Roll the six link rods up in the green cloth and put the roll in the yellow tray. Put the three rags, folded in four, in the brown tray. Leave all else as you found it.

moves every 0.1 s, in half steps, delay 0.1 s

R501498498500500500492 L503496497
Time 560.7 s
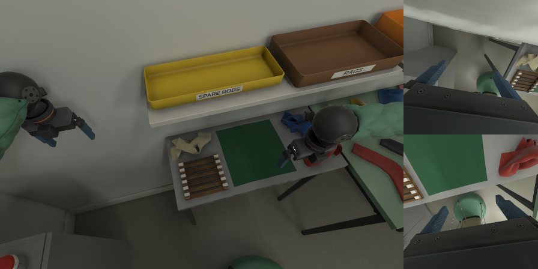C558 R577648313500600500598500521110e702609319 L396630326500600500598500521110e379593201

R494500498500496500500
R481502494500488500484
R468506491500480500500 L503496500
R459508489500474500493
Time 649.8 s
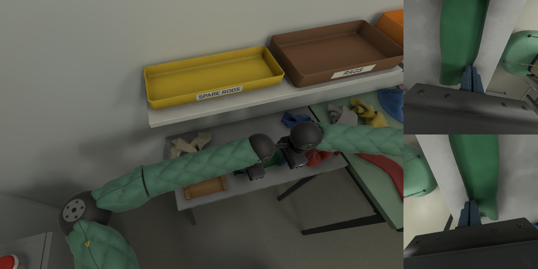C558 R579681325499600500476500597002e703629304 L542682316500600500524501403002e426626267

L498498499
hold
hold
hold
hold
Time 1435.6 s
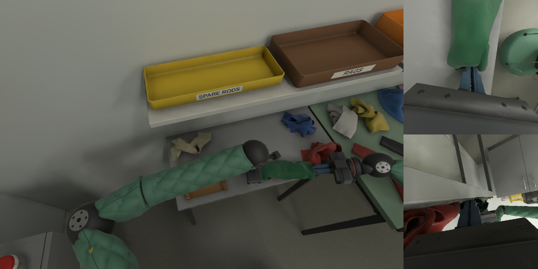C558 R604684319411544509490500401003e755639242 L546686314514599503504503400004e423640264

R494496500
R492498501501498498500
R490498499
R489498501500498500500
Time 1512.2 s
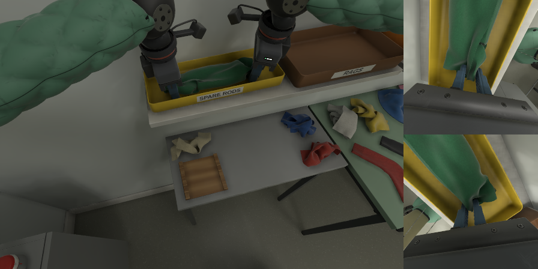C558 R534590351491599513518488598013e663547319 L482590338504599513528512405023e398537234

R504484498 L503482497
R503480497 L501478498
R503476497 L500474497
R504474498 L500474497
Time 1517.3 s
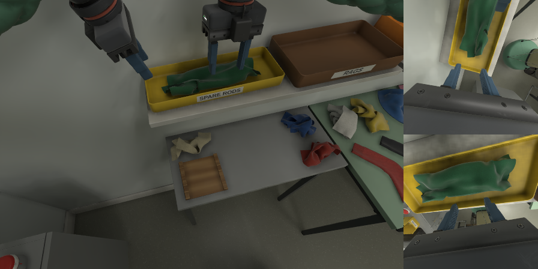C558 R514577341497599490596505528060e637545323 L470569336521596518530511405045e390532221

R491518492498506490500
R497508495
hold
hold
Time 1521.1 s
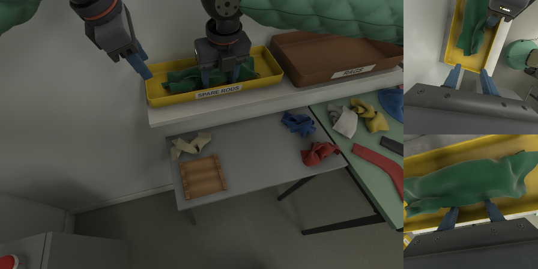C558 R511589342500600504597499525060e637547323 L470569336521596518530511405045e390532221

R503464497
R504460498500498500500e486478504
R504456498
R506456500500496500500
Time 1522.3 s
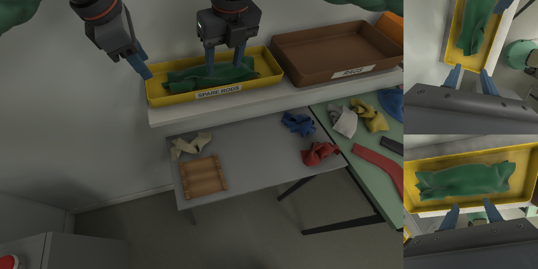C558 R513576342499600504594500535056e638540324 L470569336521596518530511405043e390532221

R517496504503476503500 L521502503
R519496506503472503500 L530502508497502500497
R519496506502470504500 L539504510
R519498506502468504496 L543506511496502499500
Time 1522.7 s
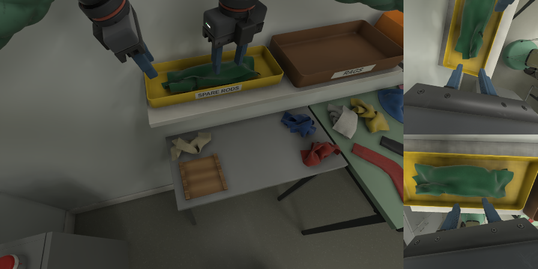C558 R516575344496600506585501553051e644540323 L474570337521596516528510405037e393533226

R519498506502468504500 L545508512496504499500
R519496506505464504500e515504497 L548508512496504499496
R522496506505464504500e518502497 L548508512497504500500
R522496506503464505496e518502497 L546508511497504500497
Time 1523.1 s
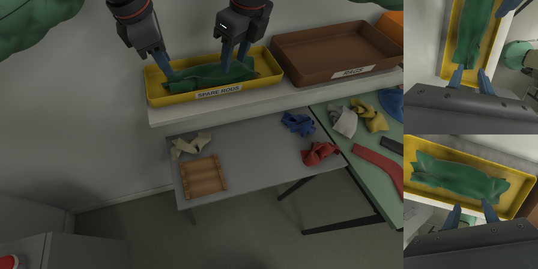C558 R520575346491599506569501572047e649540322 L484572340522597513526507404033e397534233

R520498504503462505500 L543506511497502500500
R520496507503462505500 L538504511497502500500
R523496507505462504500 L533504508498502499500
R522496506505462504496 L524502505498502499500
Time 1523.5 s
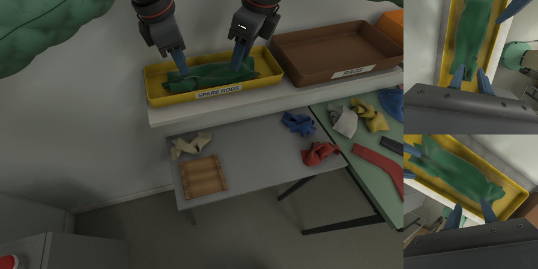C558 R523575347487599506550502587043e654540322 L491574343522597510525505403030e400535238

R519496506503464505500 L513498500
R519496506503462505500 L507496498500500500497
R520496504503464505500
R522496506505466504496
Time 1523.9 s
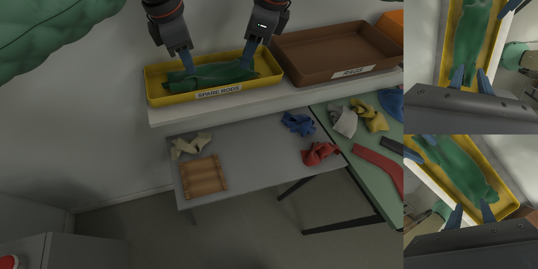C558 R527575349482598504521500598039e660542320 L494575344523597510524504403027e402536240

R522496506503468503500
R517496504502470504500
R517496504502472504500e507504498
R516498503503474503495
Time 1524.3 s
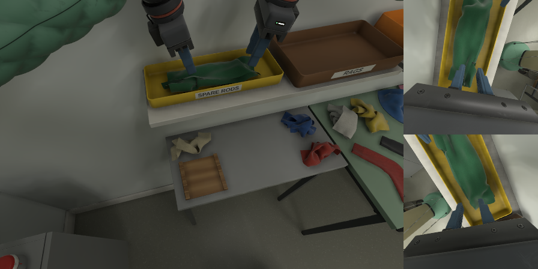C558 R531575350478598501499499600035e664543319 L494575344523597510524504403027e402536240

R514496502503476503500
R513496500502480504500
R511496502500484503500
R510498501502488501500
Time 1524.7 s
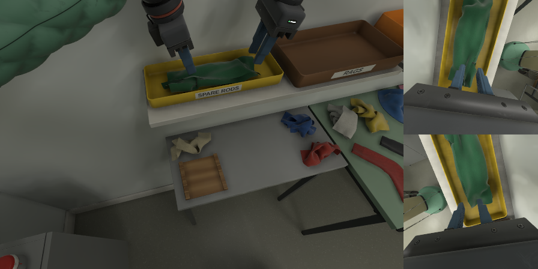C558 R533575351476597499482497598030e667543319 L494575344523597510524504403027e402536240

R506498500502492501500
R504496498500498500497
R504496498500500500497
hold
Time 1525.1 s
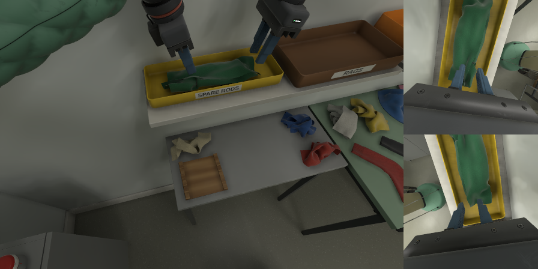C558 R534575351476597498478496597028e667543318 L494575344523597510524504403027e402536240

hold
hold
R503502497501500498500 L511502499500500503500
R504508495501500496500 L518508500499500504500e520498528
R505514494501500493500 L524512500498500506500
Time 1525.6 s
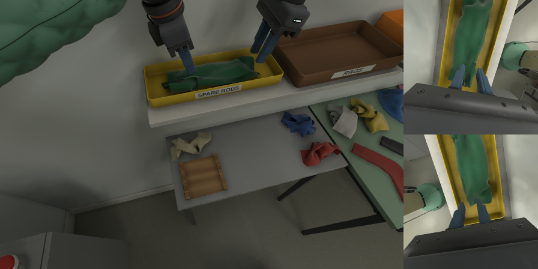C558 R534576351477597499478496597027e667543318 L495576344522597510524504403027e403536242

R507516495501500493500 L524512500498500509500
R504518495502500494500 L523514498499500507500
R504516495502500494500 L520514499499500507500
R502516494 L511518496
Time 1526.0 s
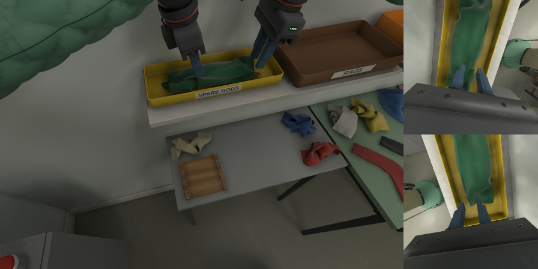C558 R535580351481598500478496597027e666544319 L499579344518598508524504403027e405535245

R502518494500500497500 L508518497
R503522497500500497500 L505518497499500502500
R503518497 L504516498500500503500
R503514497501500498500 L504512498
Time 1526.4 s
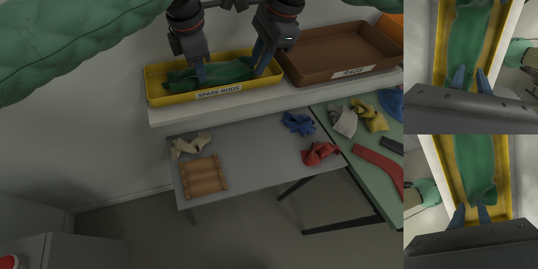C558 R535584351484599500477497597027e665546319 L500583344515599507524503403027e406537246

R503510497 L504508498
hold
hold
R504496498500500500493 L503496497500500500493
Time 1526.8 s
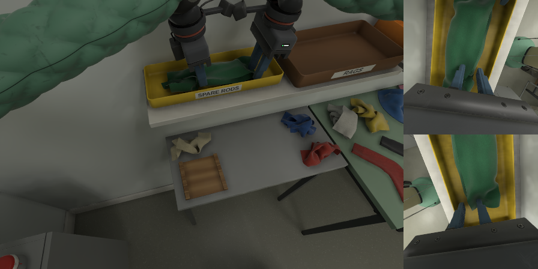C558 R535586350484599500477496597027e665546319 L500585344515599508524504403027e406538246

hold
hold
hold
R501498498500500500494 L504498498500500500494
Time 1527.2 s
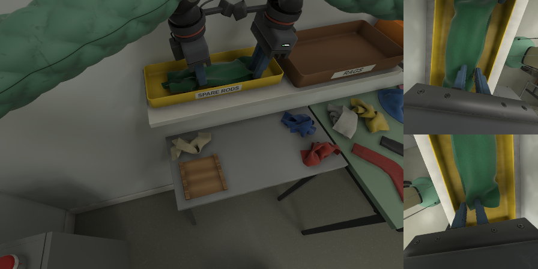C558 R535586350485599500477496597020e665546319 L500585344515599508524504403020e406538246

hold
L503496497500500500497
hold
hold
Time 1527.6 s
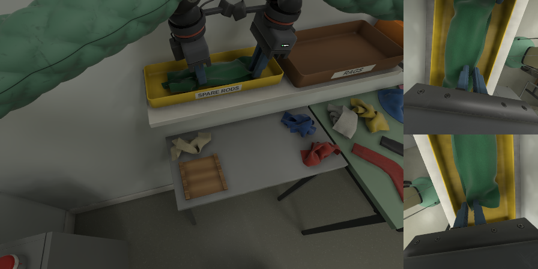C558 R535586350485599500477497597014e665546319 L500585344515599508524504403011e406538246

hold
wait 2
L503498500500500500503
R503496497
hold
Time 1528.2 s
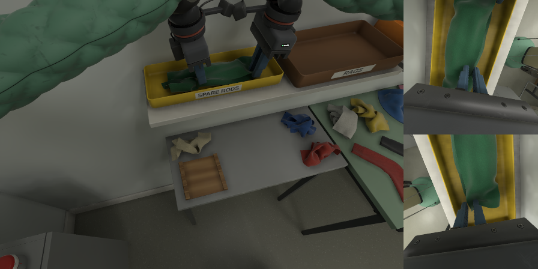C558 R535586350485599500477496597014e665546319 L500585344515599507524504403011e406538246

hold
L503496497502500501497
hold
hold
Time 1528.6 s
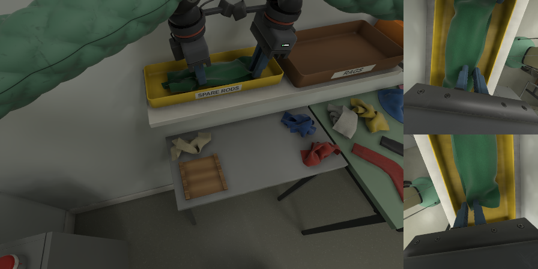C558 R535586350485599500477496597014e665546319 L500585344515599508524504403011e406538246

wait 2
L504496498
hold
L504496498499500502503
hold
L503496497500500500500
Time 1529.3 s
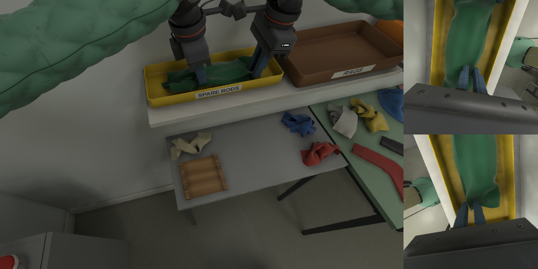C558 R535586350485599500477496597014e665546319 L500585344514599508524504403011e406538247

hold
hold
hold
hold
hold
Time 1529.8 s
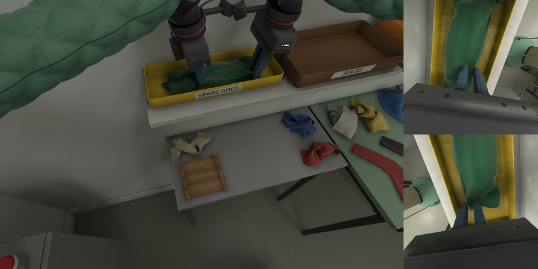C558 R535586350485599500477496597014e665546319 L500585344515599508524504403014e406538246

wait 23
R504496498502500501494 L504498498500500500495
hold
hold
hold
R500498497500500500503 L501496498
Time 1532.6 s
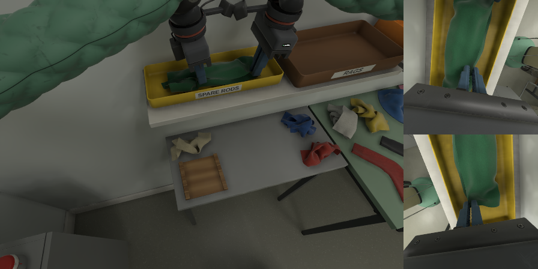C558 R535586350484599501477496597006e666546318 L500585344515599508524504403008e406538247

hold
hold
R504496498
hold
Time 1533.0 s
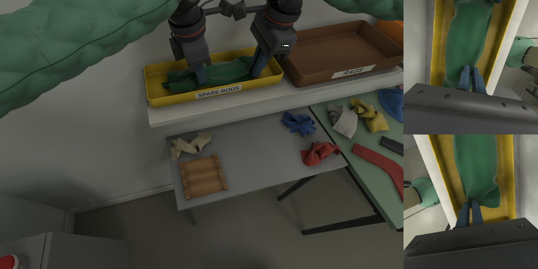C558 R535586350484599501477496597008e665546319 L500585344515599508524504403008e406538246

hold
hold
hold
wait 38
R503498497500500500495 L503496497500500500495
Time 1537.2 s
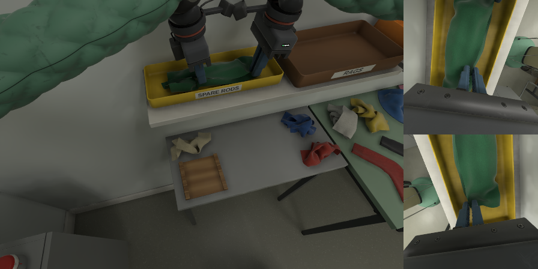C558 R535586350484599501477496597008e665546319 L500585344515599508524504403008e406538246

hold
hold
hold
hold
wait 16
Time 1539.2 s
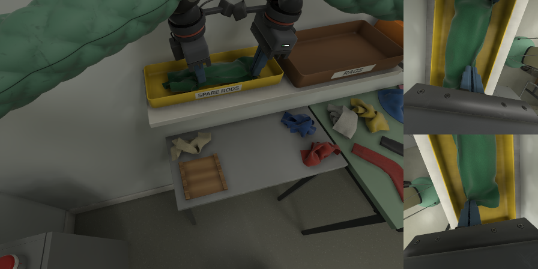C558 R535586350485599500477496597002e665546319 L500585344515599507524504403002e406538246

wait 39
R503494497 L503494497
R504490495 L502492494
R504488493 L502490491
R505488491 L504488490
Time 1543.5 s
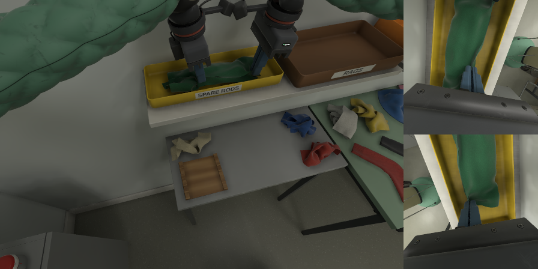C558 R535585350484599500478496597002e665546319 L500584343515599507524504403002e406537246

R504490490 L504488490
R504492493 L504492490
R504494493 L504494490
R504496493 L504496490
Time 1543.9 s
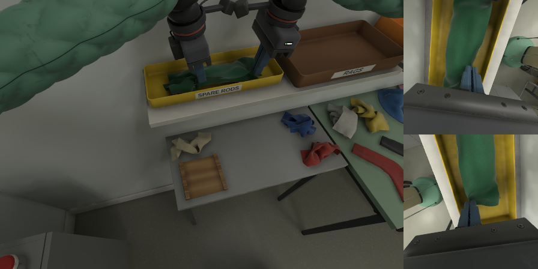C558 R535584349484599501477496597002e666545318 L500583342515599508524504403002e405537245

R504498490 L504498490
R504498490 L505498488
R505498491e493500502 L505498488
R505498491 L506496490
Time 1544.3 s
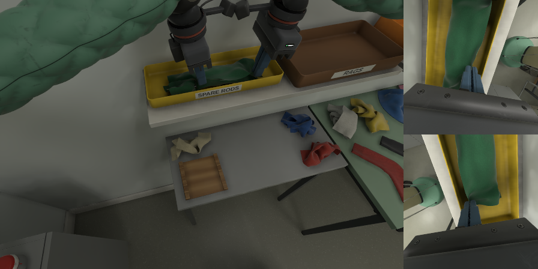C558 R535584347485599501477496597002e666545318 L500583340515599508524504403002e405537244

R505498491 L506496490
R504498493 L505496491
hold
hold
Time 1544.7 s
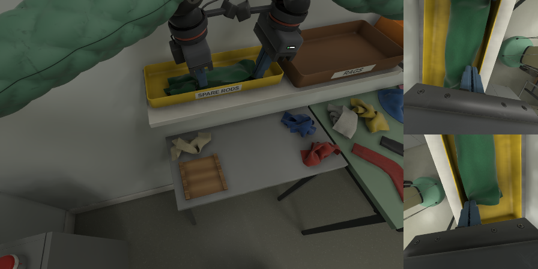C558 R536584346484599501477496597002e667545318 L501583338515599508524504403002e404537244

hold
R503492500 L503494500
R503488503 L503490503
R502484504 L502486504
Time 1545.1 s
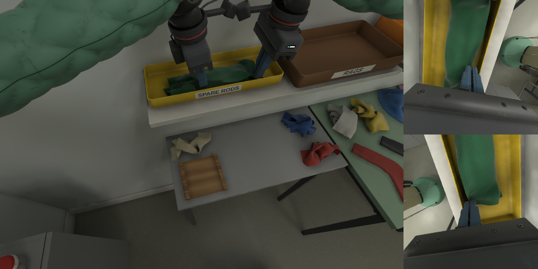C558 R536584347484599501477496597002e667545318 L501583339515599507524504403002e404537244

R500484506 L500484506
R499482507 L500482506e509492513
R499482507 L502480507
R500482506 L502480507
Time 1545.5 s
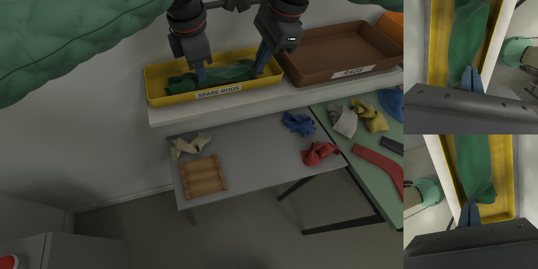C558 R535581348485599500477496597002e666543319 L500580341515599507524504403002e405535245

R502484507 L500484506
R502484507 L500486506
R502488504 L502490504
R500492500 L503492500
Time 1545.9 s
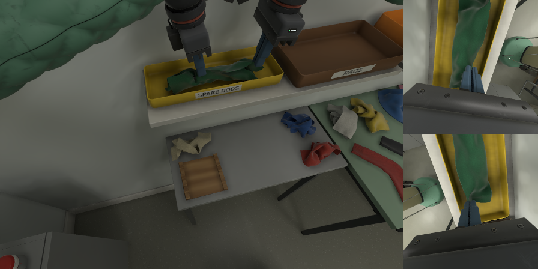C558 R535578350485599500477496597002e665542319 L500578342515599507524504403002e406534246

hold
R503496497 L503496497
hold
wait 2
R503496500 L503502500
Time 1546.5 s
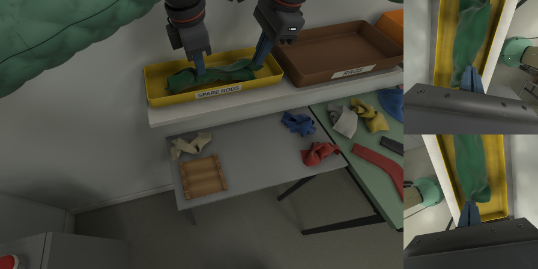C558 R535578350485599500477496597002e665542319 L500577342515599507524504403002e405534246

R502496501 L502506501
R502494504 L503510503
R500494506 L502512504
R500494506 L502514504
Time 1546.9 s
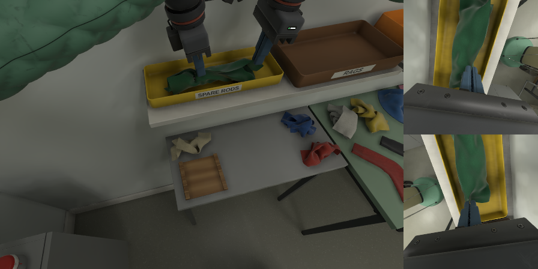C558 R535578351485599500477496597002e664542319 L500580343515599507524504403002e406535246

R500494506 L502514504
R502494504 L502514504
R502494504 L503510503
L502506501
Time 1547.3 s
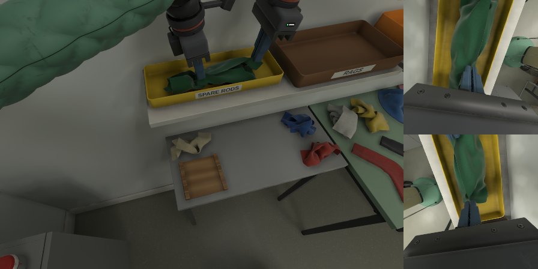C558 R534577352485599500477496597002e664541320 L499583344515599507524504403002e406537246

R504496501 L503504500500500500506
hold
L503498497500500500510
R501496498 L503496497
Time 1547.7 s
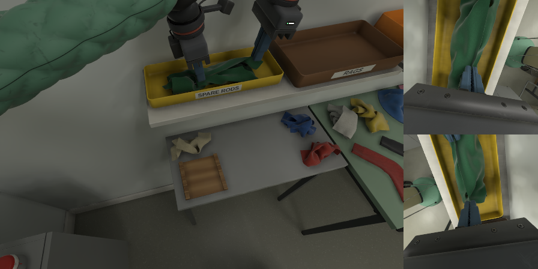C558 R534577353484599500477496597002e664541320 L500584344515599507524504403012e406537246

L504498495
hold
L503496497
L503492497
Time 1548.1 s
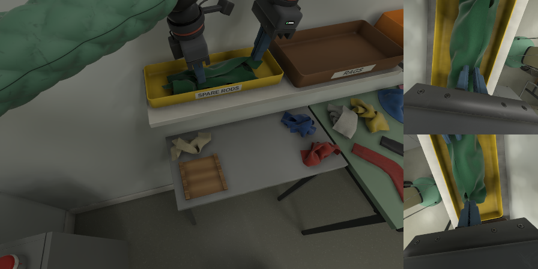C558 R534577353485599500477496597002e664541320 L500585344515599507524504403012e406538246

L503486497502500501504
L501480498
L500474497500500500506
L500470497
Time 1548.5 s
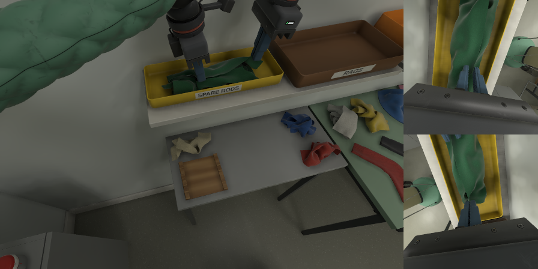C558 R534577353485599500477496597002e664541320 L499583344515599508524504403016e406537246

L498470496
L498472496
L497476497500500500504e505492507
L493478496
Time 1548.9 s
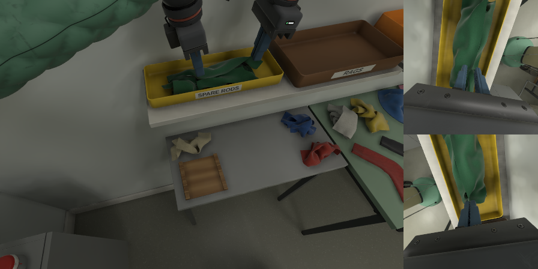C558 R534577353485599500477496597002e664541320 L498577344515599508524504403022e405534246

R503494500 L488482495
R503494503 L481486494501500498500
R502492504 L476484495500500497504
R502492504 L470484495500500497500
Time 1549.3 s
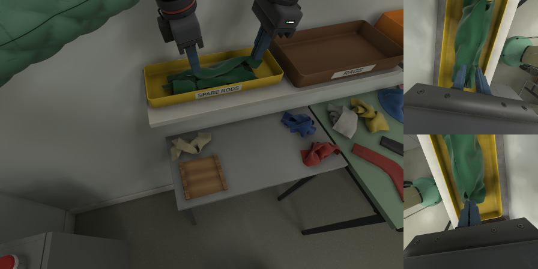C558 R534576354484599500477496597002e663541320 L495574343516598508524504403026e403533243

R500490506 L470486495501500496500
R502490507 L470488495
R502490504 L473490495501500496504
R503492503 L479490497
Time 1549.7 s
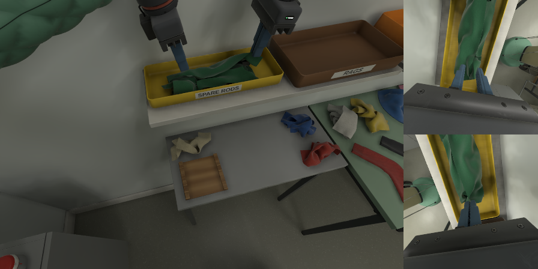C558 R534575355485599500477496597002e663540320 L489572343518598508524504403026e401533239

R503492503 L484492497
L494494498
hold
hold
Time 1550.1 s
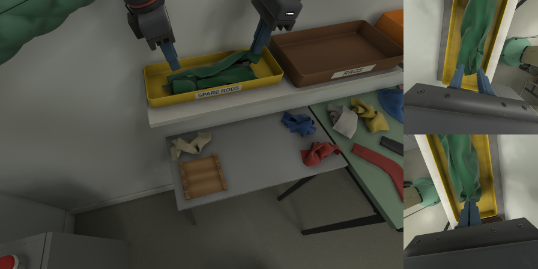C558 R534574356485599500477496597002e663540320 L485571342520598508524504403030e399533237

L505500497500500500497
L507506498500500503500
L510512501
L511514502499500504494
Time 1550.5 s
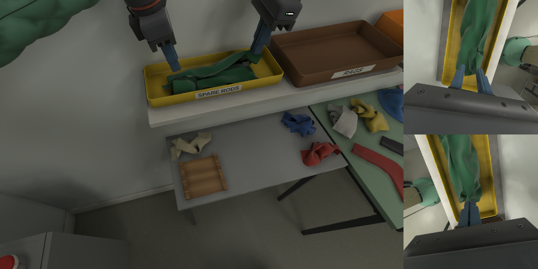C558 R534574356485599501477496597002e663540320 L486573343518598508524504403027e400534237

L510516501499500504500
L510516501499500504500
L510516501499500504500
L510514501500500506495
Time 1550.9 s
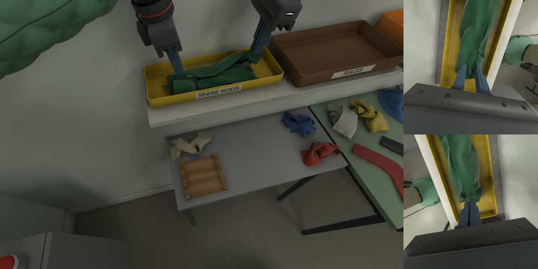C558 R534574356485599500477496597002e663540320 L487577343516598507524503403021e401535239

L508510499500500506500
L508506499
L507502498499500502500
hold
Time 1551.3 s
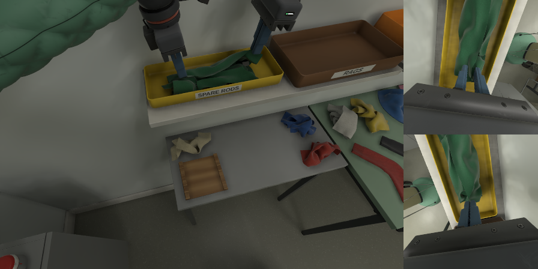C558 R534574356485599500477496597002e663540320 L488579344513599507523504403016e402535241

hold
hold
L501502498
L501506498
L500510500500500503500
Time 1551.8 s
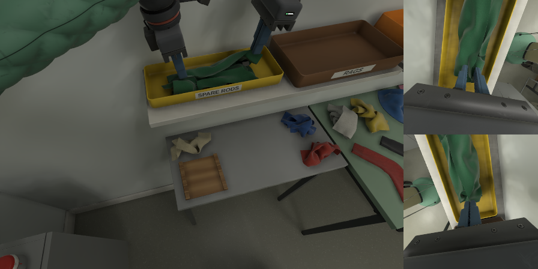C558 R534574356485599501477496597002e662540320 L488580344513599507523504403016e402536241

L500512500
L501514498
L501514498
L501512498
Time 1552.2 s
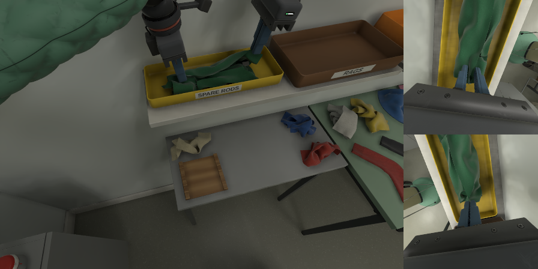C558 R534574356485599500477496597002e663540320 L487583344512599507523504403016e402537241

L501508498499500502500
L501502498
hold
hold
